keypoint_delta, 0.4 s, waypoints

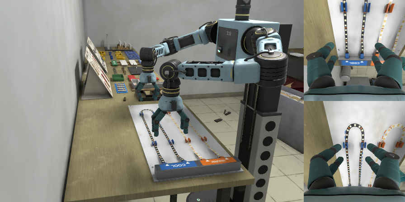R -17 447 1321, 0 100 0, 98 0 20, 58, tips 18 -37 131, 19 37 131, -19 36 131, -19 -37 131. L 70 426 893, 0 100 -1, 98 0 21, 93, tips 19 55 131, 19 -54 132, -19 -54 131, -19 55 132. Base. Camera 542, 0 33 94, 100 -1 0

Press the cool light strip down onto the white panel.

done
